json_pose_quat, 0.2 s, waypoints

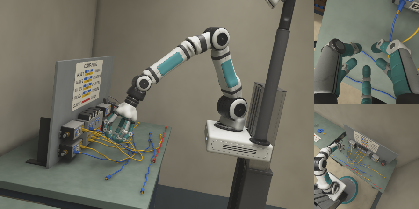R 560 337 157, 30 27 -91, -48 -78 -39, 40, tips 0 -28 147, 27 -9 146, 17 23 146, -17 23 147, -27 -9 146. Base. Camera 285 1620 565, 9 -98 -19, -98 -12 15
{"arm": {"position": [0.560, 0.337, 0.157], "rotation": [0.177, -0.939, 0.276, -0.106], "gripper": 0.040, "thumb": [0.000, -0.028, 0.147], "index": [0.027, -0.009, 0.146], "middle": [0.017, 0.023, 0.146], "ring": [-0.017, 0.023, 0.147], "little": [-0.027, -0.009, 0.146]}, "base": [0.000, 0.000, 0.000]}

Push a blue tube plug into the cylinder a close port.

{"arm": {"position": [0.554, 0.368, 0.133], "rotation": [0.114, -0.970, 0.205, -0.056], "gripper": 0.041, "index": [0.027, -0.009, 0.147], "middle": [0.016, 0.023, 0.146]}}
